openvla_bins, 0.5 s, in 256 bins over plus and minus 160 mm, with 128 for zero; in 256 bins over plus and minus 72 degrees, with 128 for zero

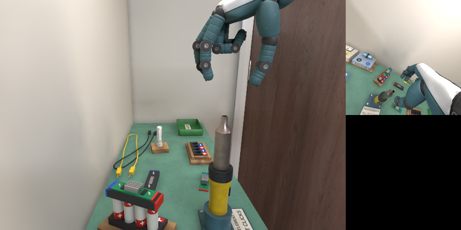R 85 -61 300, -11 95 29, -98 -14 11, 52, tips 15 13 124, 24 80 126, 6 80 125, -10 40 66, -21 39 60. Base. Camera 1103, 1 -96 -27

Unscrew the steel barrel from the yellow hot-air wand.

142 126 137 128 137 132 130 128 129 128 128 128 128 128 129 128 128 127 128 128 129 128 128 128 128
